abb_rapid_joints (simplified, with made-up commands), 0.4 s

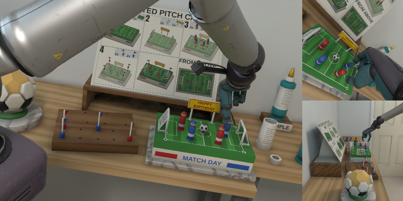R joints 62 54 36 77 4 27 -68, 599 -339 162, 8 -14 -99, 96 28 4, 18, tips 15 24 125, 15 70 125, 6 43 73, -10 40 63, -21 39 56. Torso joints 716. Camera -269 -376 540, 88 25 -40, 34 -93 15
MoveAbsJ [62.3,53.6,36.4,77.1,3.7,27.5,-68.0], v10, fine, tool0;
g_MoveTo 17.9;
Set_thumb [15.4,23.8,124.5];
Set_index [14.9,70.1,125.4];
Set_middle [6.4,43.3,72.6];
Set_ring [-9.8,40.4,62.5];
Set_little [-21.4,39.3,56.1];
Set_torso [715.7];

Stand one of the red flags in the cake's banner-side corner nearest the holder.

g_MoveTo 34.7;
Set_thumb [14.4,9.3,126.0];
Set_index [16.9,86.6,127.4];
Set_middle [5.0,51.0,96.9];
Set_ring [-9.8,40.4,65.5];
Set_little [-21.6,39.3,59.2];
